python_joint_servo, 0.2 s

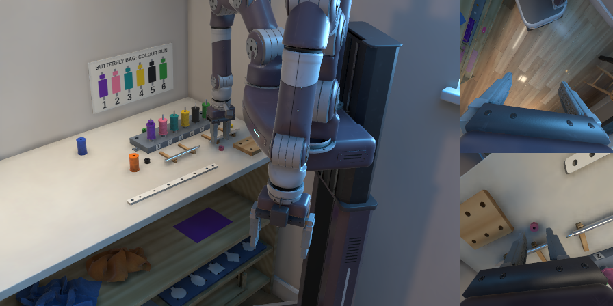R joints 73 42 51 93 -2 -6 1, 140 -451 850, 1 0 -100, 95 31 0, 40. L joints 61 9 34 125 0 12 -1, 181 402 1039, 0 -1 -100, -87 50 0, 94. Torso joints 848. Base. Camera 471 1184 1704, -19 -85 -48, -98 20 4
right.servo_j([1.277, 0.733, 0.884, 1.620, -0.042, -0.100, 0.023])
right.gripper.move(0.040)
left.servo_j([1.056, 0.158, 0.596, 2.181, 0.008, 0.218, -0.016])
left.gripper.move(0.094)
torso.move(0.848)
base.move(0.000, 0.000, 0.000)

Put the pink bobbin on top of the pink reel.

right.servo_j([1.282, 0.749, 0.888, 1.608, -0.035, -0.108, 0.019])
left.servo_j([1.056, 0.158, 0.596, 2.182, 0.005, 0.217, -0.014])
